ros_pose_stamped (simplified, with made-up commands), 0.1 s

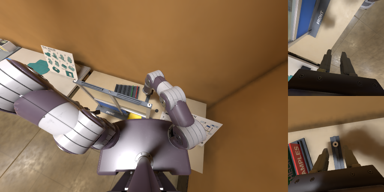R 530 -57 827, 45 -14 -88, -30 -95 0, 44. L 172 383 1066, 3 22 -98, -100 -1 -4, 28. Base. Head 0 62. Camera 7 2 1716, 47 0 -88, 0 -100 0
right_pose: {position: {x: 0.5297, y: -0.0574, z: 0.8271}, orientation: {x: 0.959, y: -0.147, z: 0.238, w: 0.039}}
right_gripper: {position: 0.0438}
left_pose: {position: {x: 0.1723, y: 0.3835, z: 1.0662}, orientation: {x: -0.708, y: 0.697, z: 0.065, w: 0.090}}
left_gripper: {position: 0.0280}
base: {forward: 0.0000, left: 0.0000, turn_left: 0.000}
head: {pan: -0.001, tilt: 1.081}

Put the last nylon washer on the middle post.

right_pose: {position: {x: 0.5317, y: -0.0580, z: 0.8238}, orientation: {x: 0.960, y: -0.146, z: 0.238, w: 0.038}}
right_gripper: {position: 0.0443}
left_pose: {position: {x: 0.1722, y: 0.3833, z: 1.0662}, orientation: {x: -0.708, y: 0.697, z: 0.065, w: 0.089}}
base: {forward: 0.0000, left: 0.0002, turn_left: 0.000}
head: {pan: 0.001, tilt: 1.079}
